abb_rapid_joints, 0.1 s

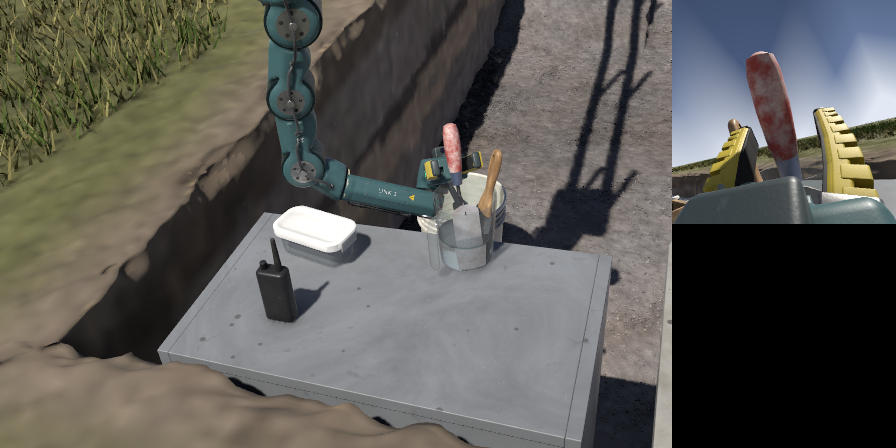R joints -24 -11 -2 80 -126 -98 112, 304 -31 190, 41 -70 59, -86 -50 0, 62. Torso joints 408. Base. Camera 640 -1212 938, -37 73 -57, 92 37 -13
MoveAbsJ [-23.7,-11.0,-1.8,80.3,-125.9,-98.1,112.0], vmax, fine, tool0;
g_MoveTo 61.9;
Set_torso [407.8];
Set_base [0.0,0.0,0.0];

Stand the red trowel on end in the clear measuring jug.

g_MoveTo 61.3;
Set_base [0.0,-0.2,0.0];
